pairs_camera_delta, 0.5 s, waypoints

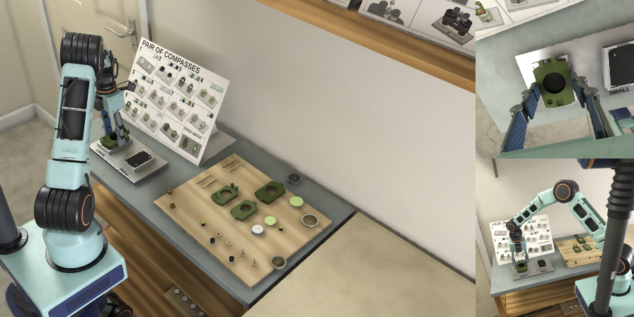R -413 -80 1748, -2 76 65, 72 46 -52, 59. Base. Camera 1147, 2 -76 -65

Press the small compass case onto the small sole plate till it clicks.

position x=+0 y=-2 z=-2 rotation rx=-0.5 ry=-0.1 rz=+0.2 grip=+15 | base forward=+0 left=+0 turn_left=+0.0
